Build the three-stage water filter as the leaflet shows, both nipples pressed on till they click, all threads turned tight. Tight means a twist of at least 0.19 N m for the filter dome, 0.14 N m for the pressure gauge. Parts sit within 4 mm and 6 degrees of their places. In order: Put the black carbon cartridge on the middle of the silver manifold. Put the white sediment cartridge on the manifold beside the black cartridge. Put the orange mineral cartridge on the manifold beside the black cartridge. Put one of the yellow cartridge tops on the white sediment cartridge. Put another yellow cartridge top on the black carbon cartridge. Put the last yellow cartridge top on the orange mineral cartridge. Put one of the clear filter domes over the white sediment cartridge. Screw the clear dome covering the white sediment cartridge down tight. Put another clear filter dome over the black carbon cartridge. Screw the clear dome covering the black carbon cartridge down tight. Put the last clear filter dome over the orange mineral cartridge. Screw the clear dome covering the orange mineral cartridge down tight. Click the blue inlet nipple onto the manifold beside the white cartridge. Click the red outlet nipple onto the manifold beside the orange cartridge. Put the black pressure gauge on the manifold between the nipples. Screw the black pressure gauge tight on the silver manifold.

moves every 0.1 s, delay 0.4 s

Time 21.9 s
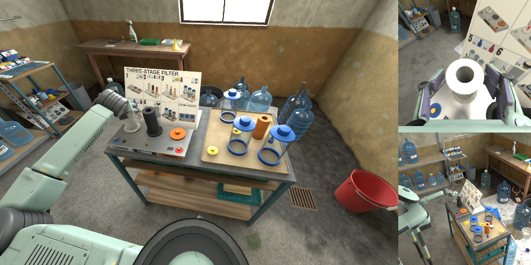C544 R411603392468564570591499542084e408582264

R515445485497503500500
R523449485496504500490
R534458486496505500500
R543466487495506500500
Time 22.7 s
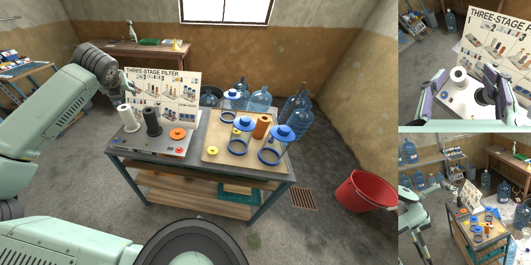C544 R421572383472568568593502536078e409564263

R559506496495508500500
R558506496495508500500
R559507496495508499500
R561507495495509499500e515492531
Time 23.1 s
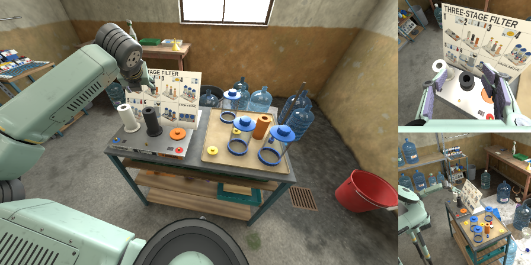C544 R446567379480574564597506524074e412555268

R560507495495509499500e516493531
R559506496495509500500e519491532
R560506495495509500500e522491533
R559506495496509499500
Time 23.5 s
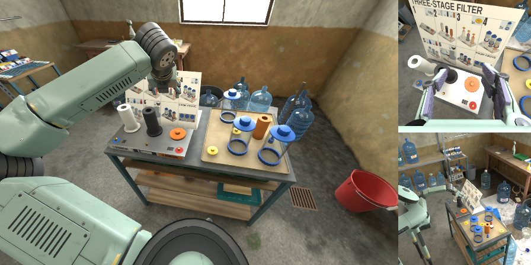C544 R467569378486578561599507514074e417550278

R560507495496509499500
R559506496496509499500
R561506496497509499500
R560506495497509499500
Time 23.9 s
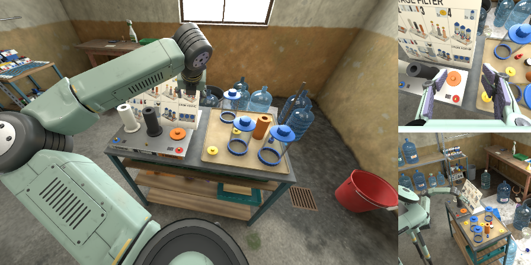C544 R495572375494582557600508500074e424547291

R559506495497509498500
R559506495497509498500e536508534
R560506496497509498500e539517537
R560508496497510499500e540514533
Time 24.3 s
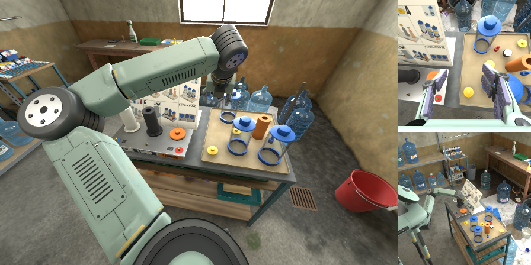C544 R519574373501585553599507487074e436543304

R559510497498510499500
R558513499498509498500
R554520502498509498500
R547525506499508498500
